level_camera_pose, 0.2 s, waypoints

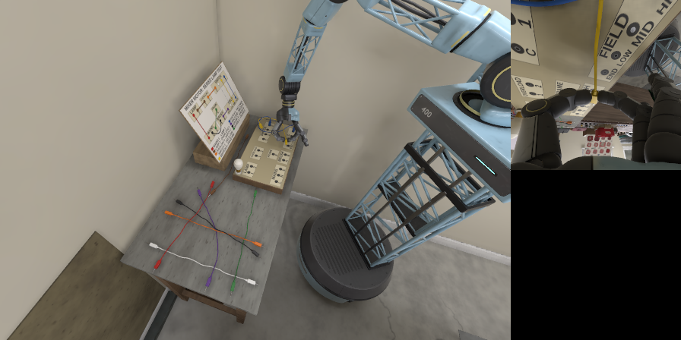R 212 842 851, 6 90 -44, 100 -6 2, 7, tips 0 -19 157, 30 98 175, 0 12 161, -30 98 175. Base. Camera 1732, 5 79 61, 100 -6 0
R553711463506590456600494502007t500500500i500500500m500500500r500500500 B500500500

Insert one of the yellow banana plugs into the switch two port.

R553711463507590456600494502000t500503499i500497502m500494497r500498501
